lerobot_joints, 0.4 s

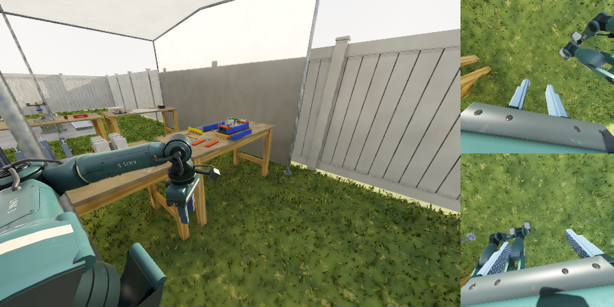R joints 142 93 -128 131 -83 101 -139, 299 -366 217, 0 0 -100, -2 -100 0, 110. L joints 115 93 -104 131 -83 99 -21, 298 369 206, -1 0 -100, -87 -50 1, 36. Torso joints 457. Base. Head 38 24. Camera 103 57 556, 72 56 -41, 61 -79 0
{"right_j1.pos": 142.2, "right_j2.pos": 92.8, "right_j3.pos": -128.5, "right_j4.pos": 131.0, "right_j5.pos": -82.5, "right_j6.pos": 101.4, "right_j7.pos": -139.2, "right_grip.pos": 100, "left_j1.pos": 114.6, "left_j2.pos": 92.7, "left_j3.pos": -103.8, "left_j4.pos": 131.1, "left_j5.pos": -83.4, "left_j6.pos": 99.2, "left_j7.pos": -21.0, "left_grip.pos": 33, "t1.pos": 456.6, "forward.pos": 0.0, "left.pos": 0.0, "turn_left.pos": 0.0, "pan.pos": 37.9, "tilt.pos": 24.1}

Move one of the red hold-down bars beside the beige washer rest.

{"right_j1.pos": 142.0, "right_j2.pos": 92.5, "right_j3.pos": -128.6, "right_j4.pos": 130.8, "right_j5.pos": -82.6, "right_j6.pos": 101.2, "right_j7.pos": -139.3, "right_grip.pos": 100, "left_j1.pos": 114.5, "left_j2.pos": 92.4, "left_j3.pos": -103.9, "left_j4.pos": 130.9, "left_j5.pos": -83.4, "left_j6.pos": 99.1, "left_j7.pos": -21.0, "left_grip.pos": 33, "t1.pos": 456.6, "forward.pos": 6.5, "left.pos": -0.5, "turn_left.pos": 0.3, "pan.pos": 37.7, "tilt.pos": 24.0}
